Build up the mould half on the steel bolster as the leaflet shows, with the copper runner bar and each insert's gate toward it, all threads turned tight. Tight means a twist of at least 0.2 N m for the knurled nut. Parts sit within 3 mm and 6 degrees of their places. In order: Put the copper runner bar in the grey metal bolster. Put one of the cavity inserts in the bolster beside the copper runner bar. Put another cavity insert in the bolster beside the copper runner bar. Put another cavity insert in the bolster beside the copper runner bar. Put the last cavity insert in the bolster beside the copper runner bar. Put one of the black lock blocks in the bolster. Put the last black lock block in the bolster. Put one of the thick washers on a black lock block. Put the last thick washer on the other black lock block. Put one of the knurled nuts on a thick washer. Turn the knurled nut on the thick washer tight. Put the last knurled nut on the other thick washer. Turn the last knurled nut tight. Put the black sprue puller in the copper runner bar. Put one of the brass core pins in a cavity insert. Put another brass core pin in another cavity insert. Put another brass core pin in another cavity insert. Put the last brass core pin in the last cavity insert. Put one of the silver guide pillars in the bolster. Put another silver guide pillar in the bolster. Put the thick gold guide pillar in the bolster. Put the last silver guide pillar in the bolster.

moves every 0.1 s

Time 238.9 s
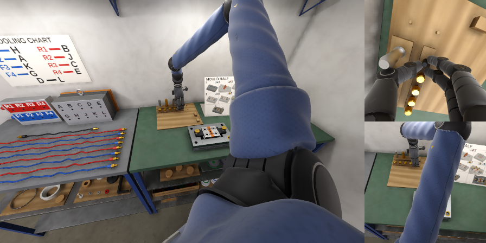C541 R495643463502600495542494409005t500483677i515513678m485507677e553492394 E456540

R500494498m500496498
R500489498
R500484497m500499499
R500482498t500507497i500490496
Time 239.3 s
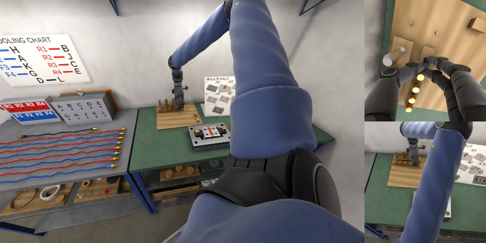C541 R495640462502600495542494409000t500487676i515513679m485504675e554490393 E456540

R500483499t500506498
R500484499
R499489499
hold
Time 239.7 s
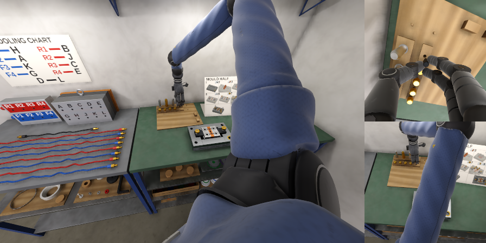C541 R495634463502600495542494409000t500487676i515513679m485504675e554487391 E456540

hold
hold
R504491493
R508483485
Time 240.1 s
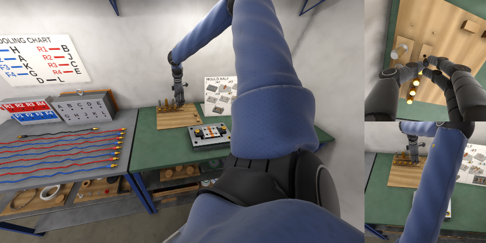C541 R496633462502600495542494409000t500487676i515513679m485504675e555486390 E456540

R516478473501500500500
R523479462
R527483457501500499500
R528486455t500507497i500488495m500499500
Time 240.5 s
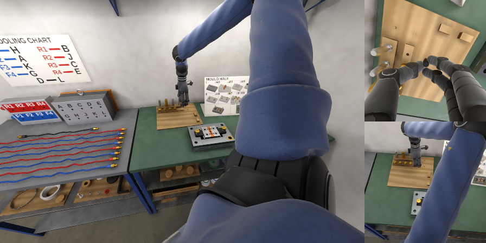C541 R504625448502600497542496409000t500487676i515513679m485504675e569478383 E456540

R528488454
R528489454500500499500i500487495
R528490454
R528491453
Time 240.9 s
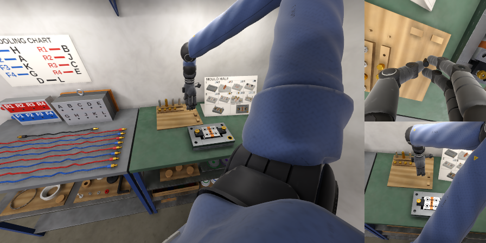C541 R516621429503600498542497409000t500487676i515513679m485503675e587474373 E456540

R529493453500500498500
R529494453
R528495453
R528497453500501499500
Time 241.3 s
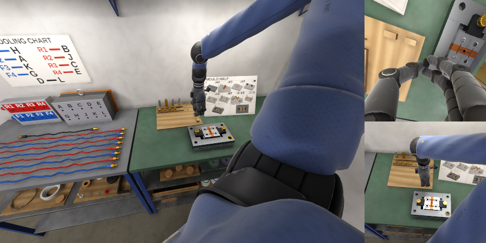C541 R526619413504600499542498409000t500487676i515513679m485503675e604473363 E456540

R529499453
R529502454e529499476
R526508458500500499500
R521513464
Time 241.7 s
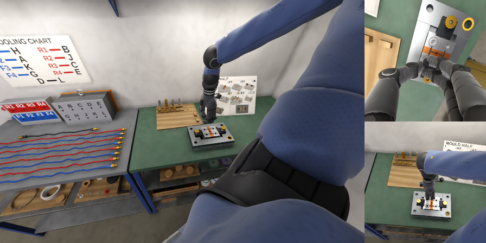C541 R539621392504600500541499409000t500487676i515513679m485503675e616472352 E456540

R513517477
R505517490
R501511498
R500503499500500499500
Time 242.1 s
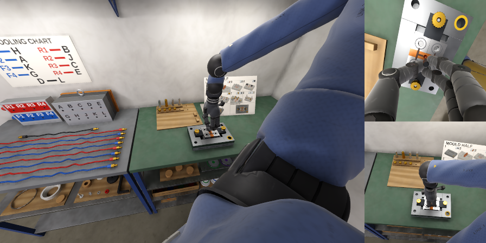C541 R543628386505600500541498409000t500487676i515513679m485503675e619476353 E456540

hold
hold
hold
R501500500499500500500
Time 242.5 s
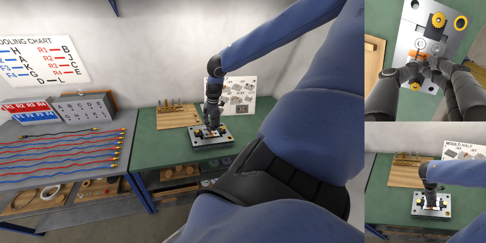C541 R543628386505600500541498409000t500487676i515513679m485503675e619476353 E456540

R502502501498500500500
R502503501
R501503500
R500503498t500506498i500486494
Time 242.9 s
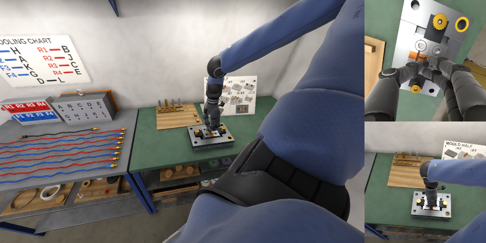C541 R543630387505600498541496409000t500487676i515513679m485503675e619477354 E456540

R499503497
R499503498
R500503499t500505498i500488495m500501500
hold
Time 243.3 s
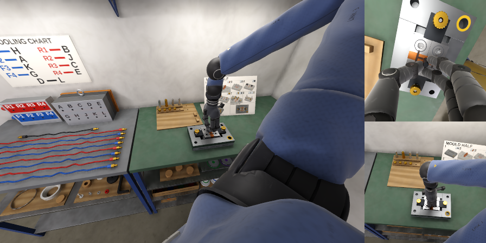C541 R543632387505600498541496409000t500487677i515513679m485503675e619479356 E456540

R500500498
Rt500504499i500489496m500501501
Rt500502499i500492497m500503502
hold
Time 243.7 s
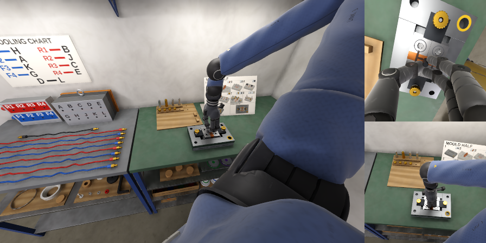C541 R543632387505600498541496409000t500486677i515513679m485505676e619479356 E456540

R500501499t500503499
R500504499m500501500
hold
R500502498
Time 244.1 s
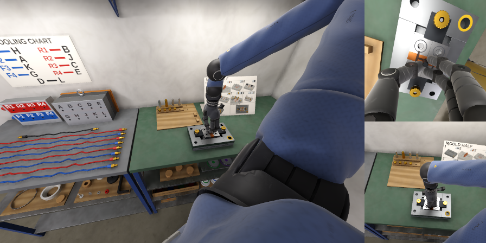C541 R543633387505600498541497409001t500486677i515513679m485507677e619480356 E456540

Rt500505498i500491496m500499499
Ri500490496m500498499
R500501498t500507498i500489495m500497499
R500498498t500507498i500488495
R500494498t500508497m500498499
